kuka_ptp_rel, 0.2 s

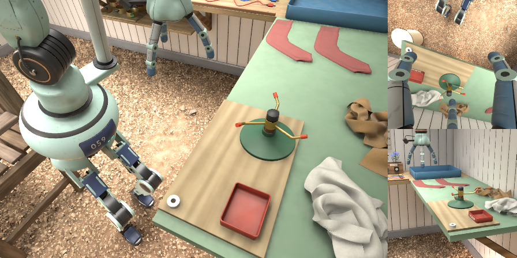R joints -27 -9 109 -5 71 -61, 314 150 1106, 0 0 -100, 0 100 0, 142, tips 0 -82 147, 71 41 147, -71 41 147. Torso joints 219. Base. Camera 677 -232 1417, -44 51 -74, 80 60 -6

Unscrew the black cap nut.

PTP_REL {A1 -0.05, A2 -0.08, A3 0.07, A4 -0.02, A5 -0.01, A6 0.05}
SET_base({forward 21.9, left 0.0, turn_left -0.01})
